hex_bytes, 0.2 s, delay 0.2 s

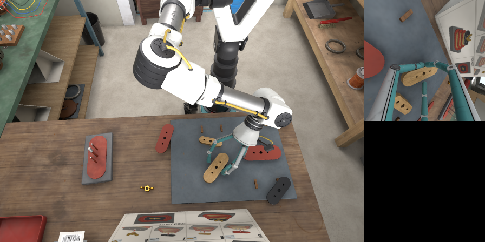R 127 792 237, -39 79 -48, -81 -54 -23, 37, tips 0 -6 199, 6 4 200, -52 30 200. Base. Camera 822, -3 87 49, 100 3 0

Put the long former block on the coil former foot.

800800800800800800E2D80082C7FD7DA7ED8038227EE800800800800
